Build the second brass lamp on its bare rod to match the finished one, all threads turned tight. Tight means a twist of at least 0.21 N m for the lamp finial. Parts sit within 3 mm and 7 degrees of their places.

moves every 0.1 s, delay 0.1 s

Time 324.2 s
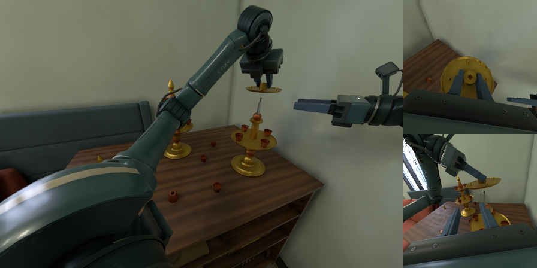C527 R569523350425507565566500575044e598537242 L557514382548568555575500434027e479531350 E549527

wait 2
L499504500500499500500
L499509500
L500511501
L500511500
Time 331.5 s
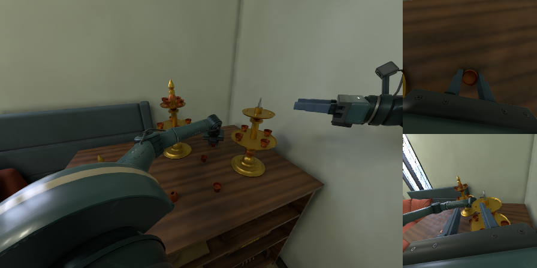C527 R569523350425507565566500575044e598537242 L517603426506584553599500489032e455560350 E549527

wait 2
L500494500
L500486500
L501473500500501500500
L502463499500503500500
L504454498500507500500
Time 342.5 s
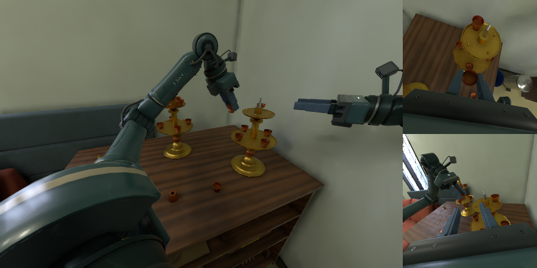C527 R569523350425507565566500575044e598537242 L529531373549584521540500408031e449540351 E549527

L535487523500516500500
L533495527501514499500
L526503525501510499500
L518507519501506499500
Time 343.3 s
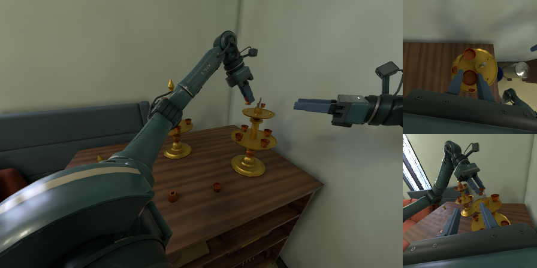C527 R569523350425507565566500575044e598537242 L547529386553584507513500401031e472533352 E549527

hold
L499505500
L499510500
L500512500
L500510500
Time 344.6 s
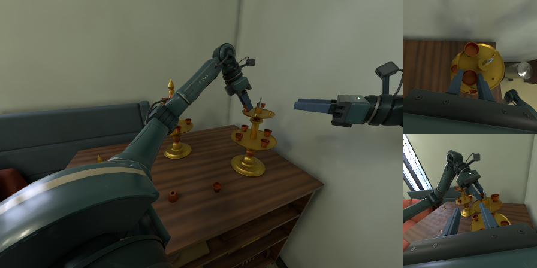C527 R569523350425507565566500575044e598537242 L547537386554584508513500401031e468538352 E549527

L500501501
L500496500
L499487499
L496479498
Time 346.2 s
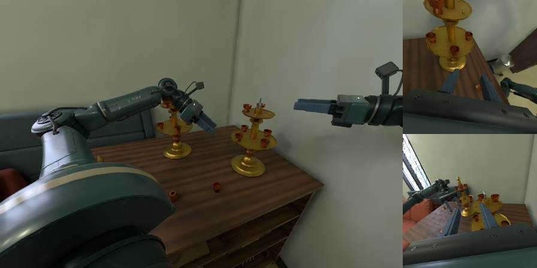C527 R569523350425507565566500576044e598537242 L509554363577563488484500401049e411536329 E549527

L454529493498497491500
L453528498499493491500
L453526503499490491500
L452525508500488491500
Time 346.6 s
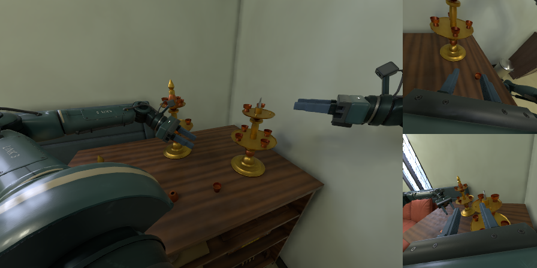C527 R569523350425507565566500575044e598537242 L490566361586550493492500400049e398529309 E549527

L453524512500486492500
L453524517500484493500
L455522522501483494500
L456522530501482496500
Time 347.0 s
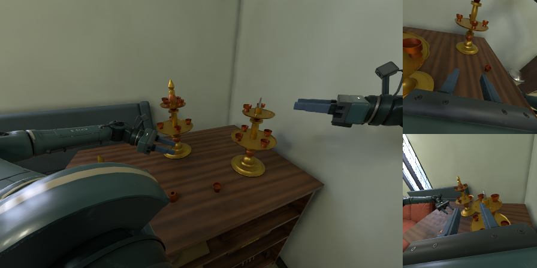C527 R569523350425507565566500575044e598537242 L473574366591540509510500401049e392533296 E549527

L460520535501483498500
L464519541500484500500
L468517546500484501500
L473515550499485503500
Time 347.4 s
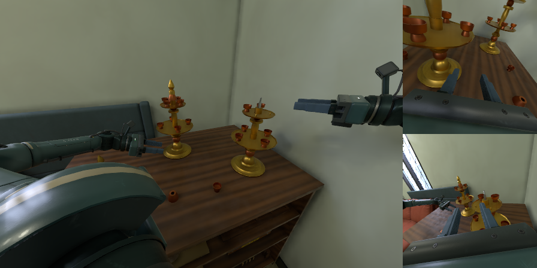C527 R569523350425507565566500575044e598537242 L453584383586536535538500407049e391539294 E549527

L478513552498487504500
L482513553497487505500
L485512553497487505500
L490512552498488503500
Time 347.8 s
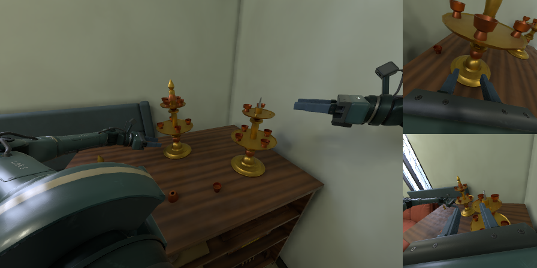C527 R569523350425507565566500575044e598537242 L444590405576542550555499417049e395541306 E549527

L496513550499488502500
L502513547500488501500
L507513544501489500500
L511512539502490499500
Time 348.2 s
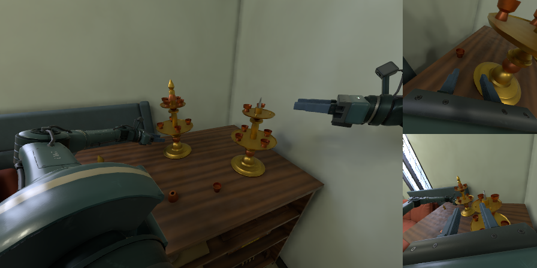C527 R569523350425507566566500575044e598537242 L442596425566544561568500427049e403544321 E549527

L514511535502490498500
L515510529502492498500
L515509524502494498500
L511507516502495498500
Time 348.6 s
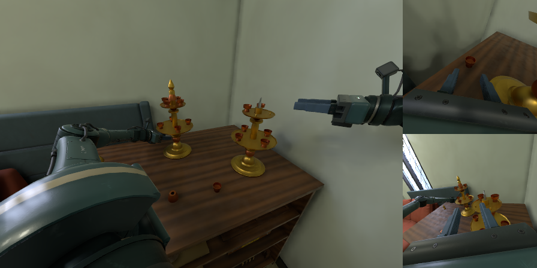C527 R569523350425507566566500575044e598537242 L447600439559541570577500436049e413546332 E549527

L506504509
L502502504
hold
L501500500500499500500
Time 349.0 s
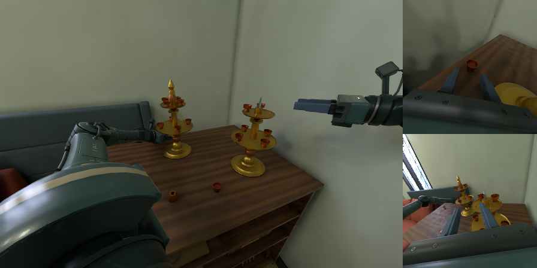C527 R569523350425507565566500575044e598537242 L449602443557539572579500438049e419546337 E549527

hold
hold
L503501503
L507502507
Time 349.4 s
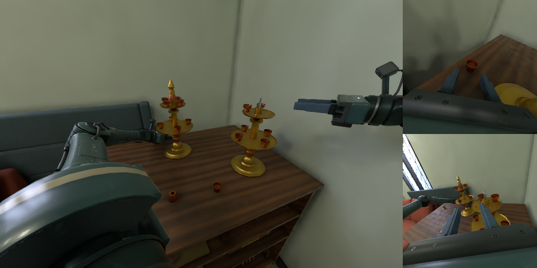C527 R569523350425507565566500575044e598537242 L449602443556539573579500439049e419546336 E549527

L512504511
L514505514
L514504515
L512503514
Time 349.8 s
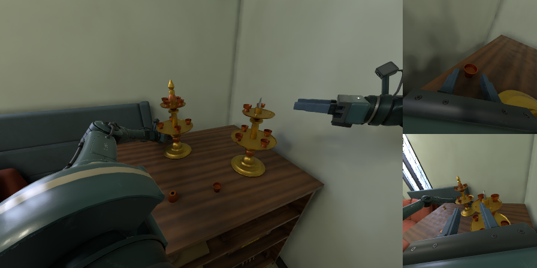C527 R569523350425507565566500575044e598537242 L454603448556539573579500439049e425548341 E549527

L508502510
L506501506
hold
L500500501
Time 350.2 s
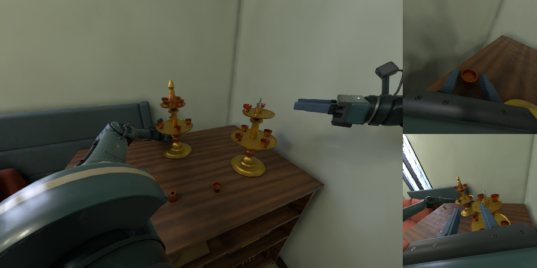C527 R569523350425507565566500575044e598537242 L458604452556539573579500439049e432550345 E549527

hold
L500500500500500500460
L500500500500500500460
L500500500500500500460
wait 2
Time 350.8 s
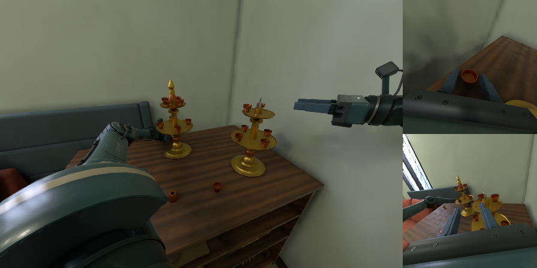C527 R569523350425507565566500575044e598537242 L457604452556539573579500439049e433550345 E549527

hold
L500500500500500500460
L500500500500500500466
hold
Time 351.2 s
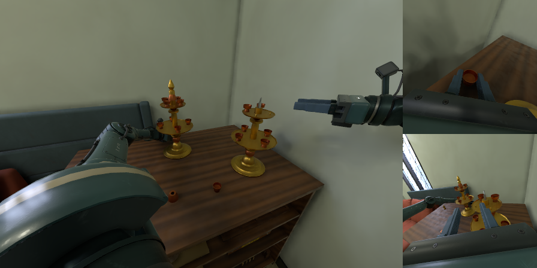C527 R569523350425507565566500575044e598537242 L457604452556539573579500439031e433550345 E549527

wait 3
L497497497
L492493492
L484490484
L478490477500501500500
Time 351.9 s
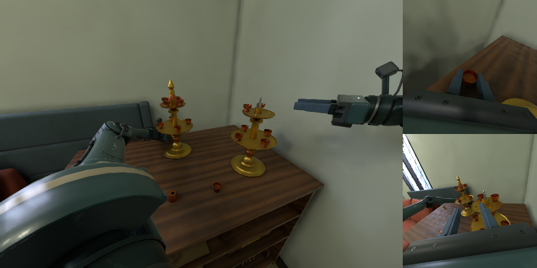C527 R569523350425507565566500575044e598537242 L456603451556539573579500439031e429549343 E549527

L474488470500505500500
L474485465500510500500
L474482459500515500500e468496472
L476479454500518500500e472494472
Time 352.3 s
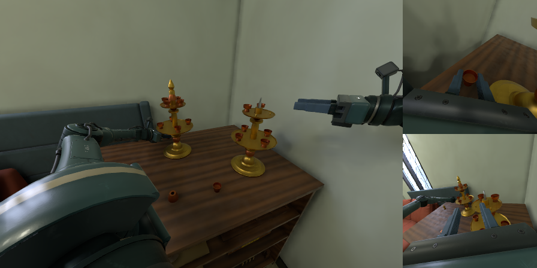C527 R569523350425507565566500576044e598537242 L446598438561539569575500434031e413546332 E549527

L482478449500519499500e474492471
L489478445500520499500
L497479443499520500500
L503480442499520500500
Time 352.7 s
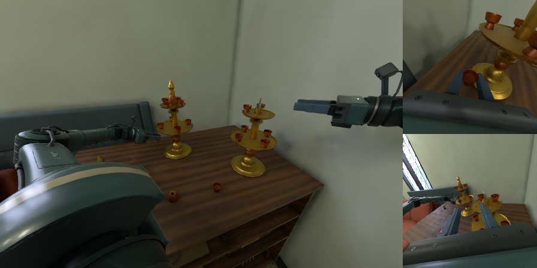C527 R569524350425507565566500576044e598537242 L438589417577539551556500417031e402544319 E549527

L507480442500520500500
L509480442500520500500
L513477444499519500500
L518475448499518499500
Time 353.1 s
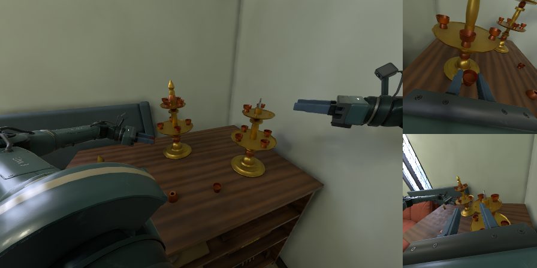C527 R569524350425507565566500575044e598537242 L441581393587539528531501405031e395538306 E549527

L526473453499518499500
L533471459499517499500
L540470469499514500500
L544470479500511499500
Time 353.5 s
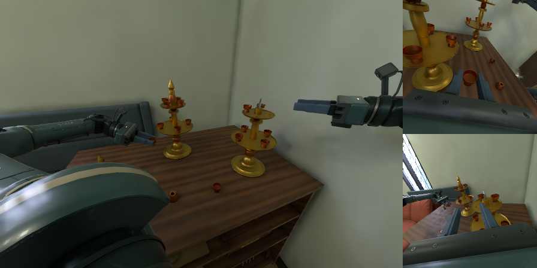C527 R569524350425507565566500575044e598537242 L451570373592539506506500400031e392533297 E549527

L547470487500508499500
L550471492499506499500
L550471495499505499500
L550471496500506499500
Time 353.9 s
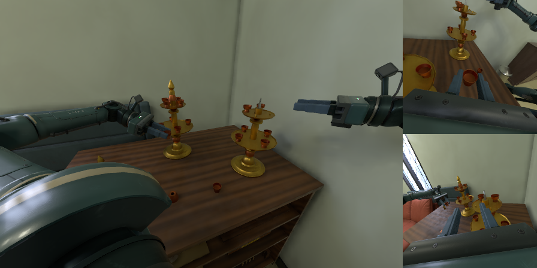C527 R569524350425507565566500575044e598537242 L470557366592539494494500400031e394530300 E549527

L549472497500505499500
L549472497500505499500
L548472497500505499500
L549471496500504499500
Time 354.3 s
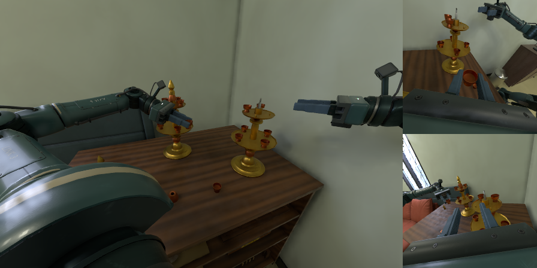C527 R569524350425507565566500575044e598537242 L492545365591539486485500401031e399530312 E549527

L550472497
L551475499
L552478501499495500500
L552481503499490500500
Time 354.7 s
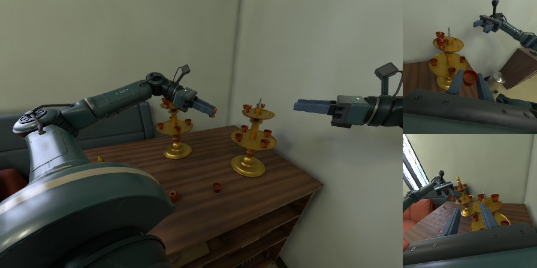C527 R569524350425507565566500575044e598537242 L513533364590539483481500402031e409535328 E549527

L547486505500485499500
L541491507500481499500
L534495507500480500500
L530498507500480500500
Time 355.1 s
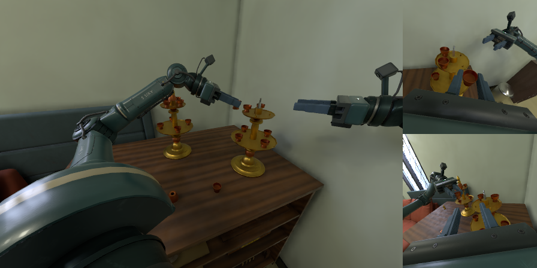C527 R569524350425507565566500575044e598537242 L533527366592539501501500400031e424545340 E549527

L525501507500481500500
L523501507500483500500
L522504507500488500500
L520507507500492500500
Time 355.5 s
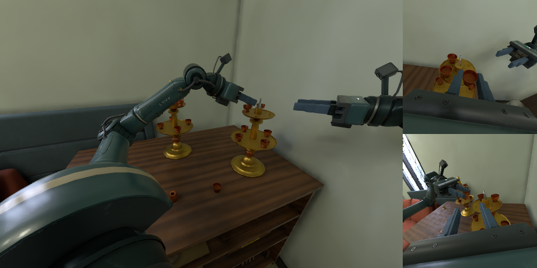C527 R569524350425507565566500575044e598537242 L545527369588539526528500404031e435548346 E549527

L515508505500495500500
L509506503
L504504502
hold
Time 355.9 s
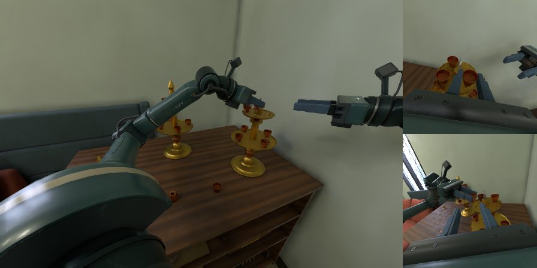C527 R569524350425507565566500575044e598537242 L551529371586539533536500407031e442550349 E549527

hold
hold
L500505500
L500510499
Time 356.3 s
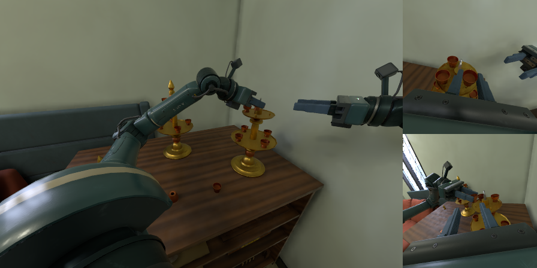C527 R569524350425507565566500575044e598537242 L552530371586539533535500407031e442550349 E549527

L500511499
L500509500
L500509500
L500508500
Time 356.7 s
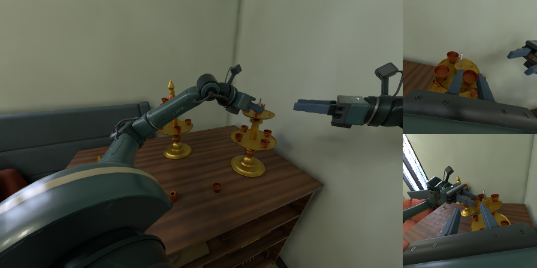C527 R569524350425507565566500575044e598537242 L552534371586539533535500406031e441551348 E549527

L500507500
L500505500
L500503500
hold
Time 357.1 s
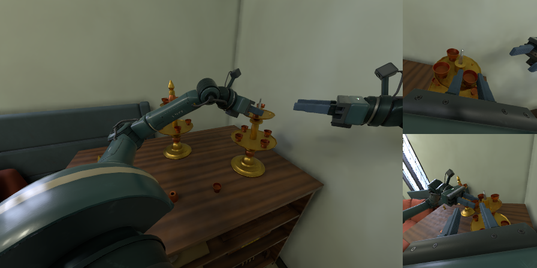C527 R569524350425507565566500575044e598537242 L552537371586538533535500406031e439552347 E549527

hold
L500503500500500501512
L500502500500500500500
L500495500
L499488499
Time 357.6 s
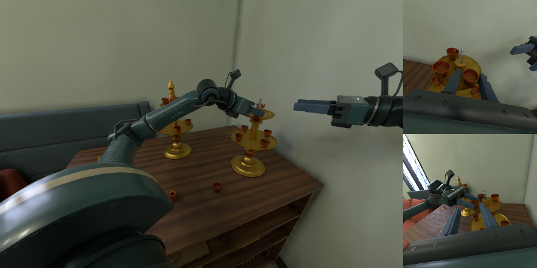C527 R569524350425507565566500575044e598537242 L552537371586538533535500406043e439552347 E549527

L497481498500501501500
L494477497499503502500
L488480492498507505500
L482488487498511507506
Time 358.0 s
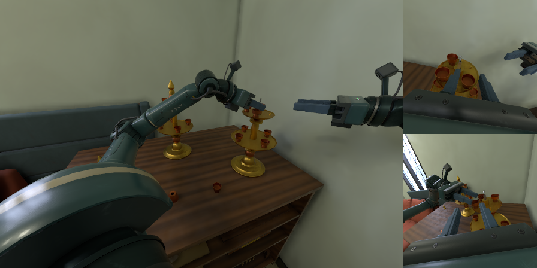C527 R569524350425507565566500575044e598537242 L551531371586539532534500406043e441550348 E549527

L478502484498514509500
L477516484498515510500
L477530484498515510500
L477540484499515510500
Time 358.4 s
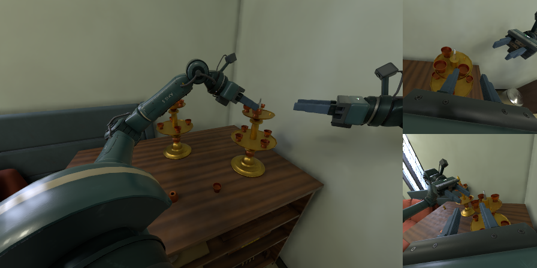C527 R569524350425507565566500575044e598537242 L542530364585551514516500401049e437548347 E549527

L477545485500515510500
L477545485500515511500
L476545484501516511500
L476545484502516510500
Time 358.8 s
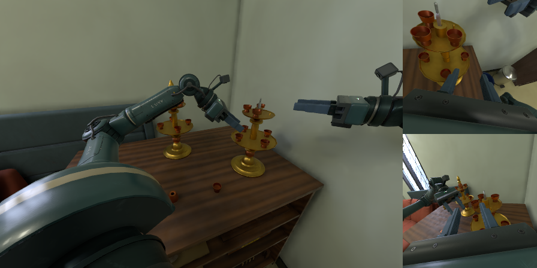C527 R569524350425507565566500575044e598537242 L532549358577564495494500400049e425546341 E549527

L475546485502515511500
L475545486503515511500
L475546485503515510500
L476545486503515510500
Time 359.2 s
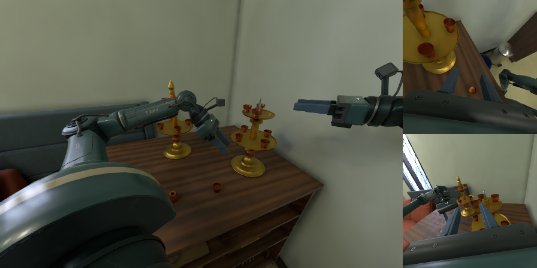C527 R569524350425507565566500575044e598537242 L521568351563575481471500404049e418542336 E549527

L480541488504513509500
L485538489503510507500
L492532492502506504500
L499526494501503502500
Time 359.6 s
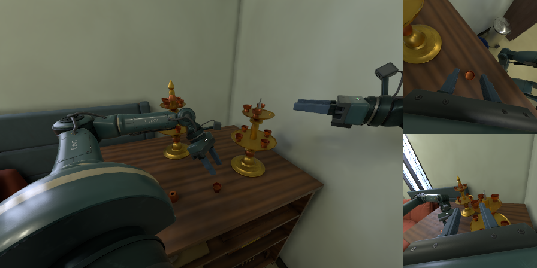C527 R569524350425507565566500575044e598537242 L513585346550583474454500411049e416540334 E549527

L502518496
L502510499
L501504500
hold
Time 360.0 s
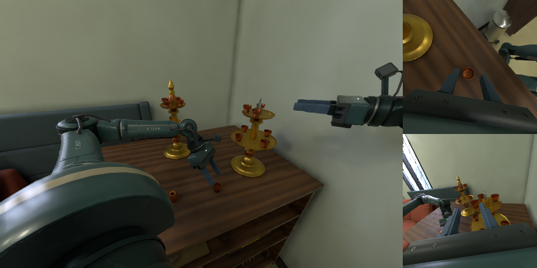C527 R569524350425507565566500575044e598537242 L513594344547584473451500413049e417541335 E549527

hold
L502503499
L504508498
L505514497
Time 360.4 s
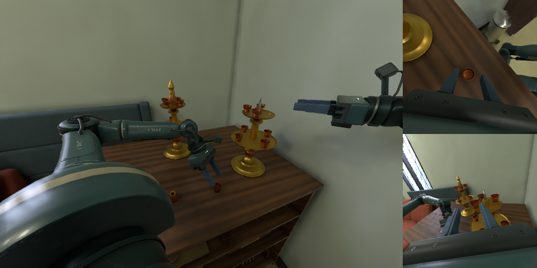C527 R569524350425507565566500575044e598537242 L514595344547584474452500413049e417542335 E549527

L506518497
L505519498
L502517499
L500513500
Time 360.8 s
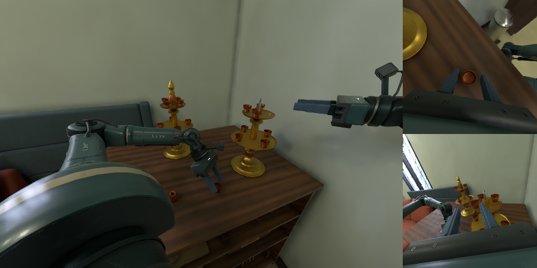C527 R569524350425507565566500575044e598537242 L516602343547584473451500413049e419545337 E549527

L500507500
L500503500
hold
hold
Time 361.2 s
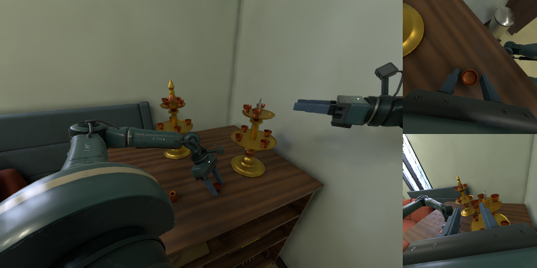C527 R569524350425507565566500575044e598537242 L516605343547584474451500413049e419546337 E549527

L500500500500500500460
L500500500500500500460
L500500500500500500460
L500500500500500500463
hold
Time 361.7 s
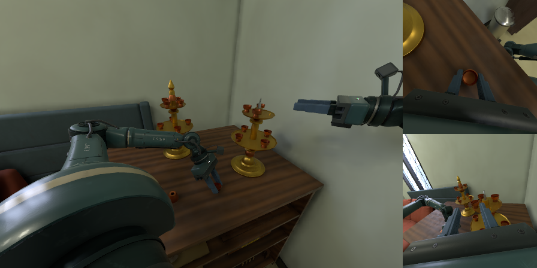C527 R569524350425507565566500575044e598537242 L516605343547584474452500413032e419546337 E549527

hold
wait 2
R500498500 L500498500
R500494500e500496500 L500494500e500496500
R500488500e500490500 L500488500e500489500
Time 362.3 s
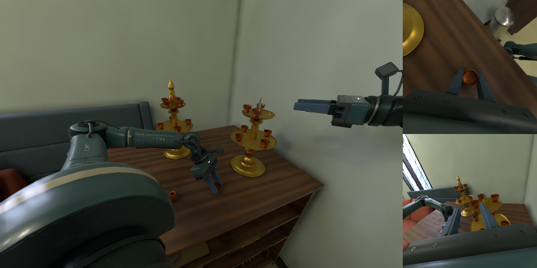C527 R569524350425507565566500575044e598537242 L516605343547584473452500413031e419546337 E549527

R500483500e500483500 L500483500e500482500
R500478500e500478500 L500478500e500478500
R500474500e499476500 L500473500e500476500
R500473500e499475501 L500473500e500476500
